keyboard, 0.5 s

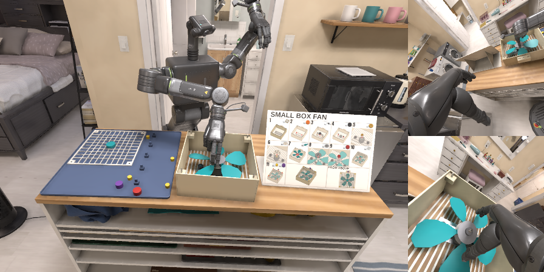R 69 533 696, 0 100 0, -18 0 -98, 96, tips 15 -12 123, 24 106 124, 6 106 125, -10 40 66, -22 39 59. L 260 198 1163, 0 100 0, -39 0 92, 96, tips 15 12 123, 21 -106 124, 4 -106 125, -13 -107 122, -28 -104 102. Base. Camera 640, 2 55 84, 100 -3 0

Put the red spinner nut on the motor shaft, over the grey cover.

R> r99
